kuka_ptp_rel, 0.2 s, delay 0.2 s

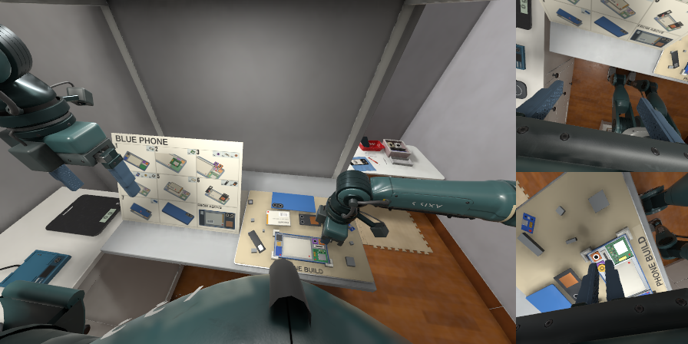R joints 83 44 -104 119 -104 76 3, 369 -153 69, 0 0 -100, -96 28 0, 11. L joints 102 83 -73 131 -69 110 -127, 290 324 306, 1 0 -100, 0 -100 0, 110. Torso joints 469. Base. Camera 112 10 542, 73 9 -68, 13 -99 0

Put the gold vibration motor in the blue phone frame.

R: PTP_REL {A1 -0.75, A2 -7.43, A3 0.01, A4 -3.39, A5 -0.02, A6 0.07, A7 -0.40}
R: GRIP(9.5)
L: PTP_REL {A1 0.03, A2 -0.08, A3 0.02, A4 0.06, A5 0.05, A6 0.02, A7 0.15}
